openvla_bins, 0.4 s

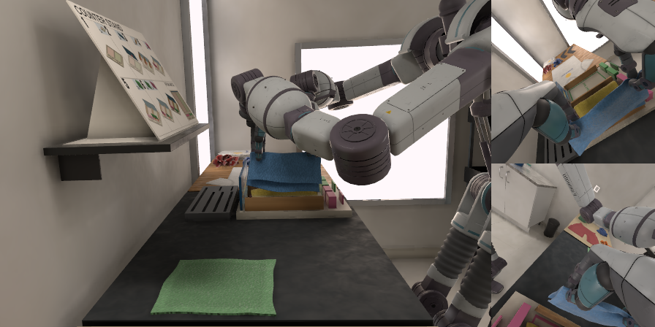R 225 -40 1279, 3 99 17, -7 17 -98, 0, tips 22 41 153, 30 61 154, 6 60 153. L 43 -31 1285, 2 98 18, -7 19 -98, 1, tips 22 -43 154, 30 -65 155, 6 -63 154. Base. Camera 434, -4 -98 -18

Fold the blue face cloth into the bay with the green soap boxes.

131 121 166 128 128 128 0 128 128 128 128 128 128 128 128 128 130 120 168 128 128 128 0 128 128 128 128 128 128 128 128 128 128 128 128
